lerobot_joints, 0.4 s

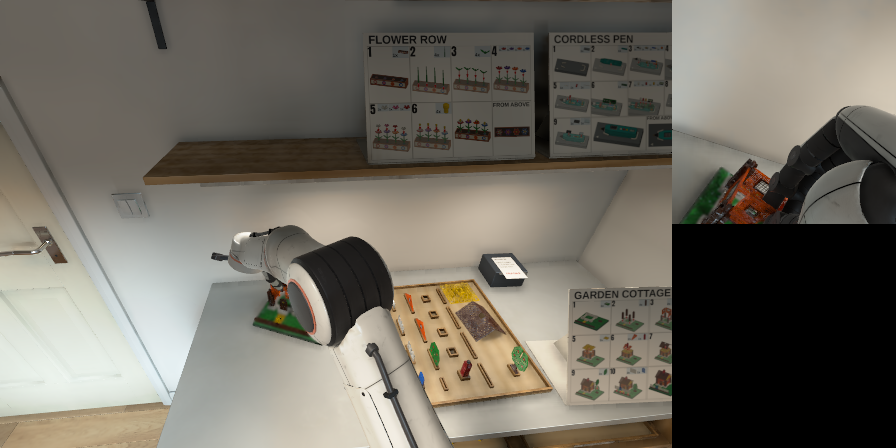R joints -28 40 83 -65 47 74, 762 260 136, 8 -4 -100, 93 -36 9, 0, tips 21 57 176, 33 76 177, 8 75 178, -14 61 79, -31 59 72. Torso joints 536. Base. Camera 31 150 823, 84 -7 -54, -9 -100 0
{"j1.pos": -28.4, "j2.pos": 39.8, "j3.pos": 82.8, "j4.pos": -64.9, "j5.pos": 46.8, "j6.pos": 73.8, "grip.pos": 0, "thumb_x.pos": 20.8, "thumb_y.pos": 57.4, "thumb_z.pos": 176.1, "index_x.pos": 33.5, "index_y.pos": 75.6, "index_z.pos": 177.4, "middle_x.pos": 8.0, "middle_y.pos": 75.2, "middle_z.pos": 178.3, "ring_x.pos": -14.3, "ring_y.pos": 60.8, "ring_z.pos": 79.4, "little_x.pos": -31.0, "little_y.pos": 58.9, "little_z.pos": 72.2, "t1.pos": 536.3, "forward.pos": 0.0, "left.pos": 0.0, "turn_left.pos": 0.0}

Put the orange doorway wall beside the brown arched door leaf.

{"j1.pos": -28.4, "j2.pos": 40.6, "j3.pos": 82.9, "j4.pos": -65.7, "j5.pos": 46.1, "j6.pos": 75.3, "grip.pos": 0, "thumb_x.pos": 21.8, "thumb_y.pos": 84.4, "thumb_z.pos": 165.1, "index_x.pos": 30.5, "index_y.pos": 61.9, "index_z.pos": 171.5, "middle_x.pos": 7.4, "middle_y.pos": 60.7, "middle_z.pos": 170.1, "ring_x.pos": -14.5, "ring_y.pos": 61.2, "ring_z.pos": 78.7, "little_x.pos": -30.3, "little_y.pos": 58.5, "little_z.pos": 72.8, "t1.pos": 536.3, "forward.pos": 0.0, "left.pos": -0.1, "turn_left.pos": 0.0}
